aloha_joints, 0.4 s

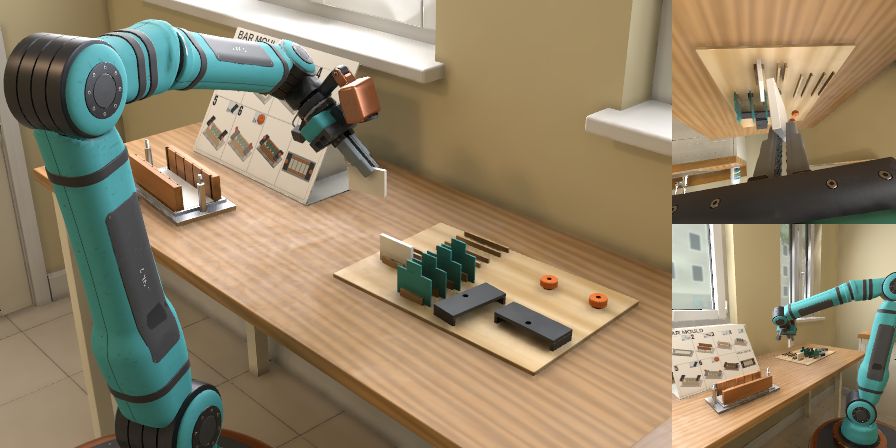R joints -36 -15 124 -48 81 107, 488 105 944, 37 -63 -68, 86 51 0, 7. Camera -245 -1209 1561, 41 80 -43, 88 -47 -3
[-0.620, -0.266, 2.156, -0.834, 1.419, 1.863, 0.06]

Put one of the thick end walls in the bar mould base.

[-0.886, -0.329, 2.194, -0.826, 1.382, 1.795, 0.00]
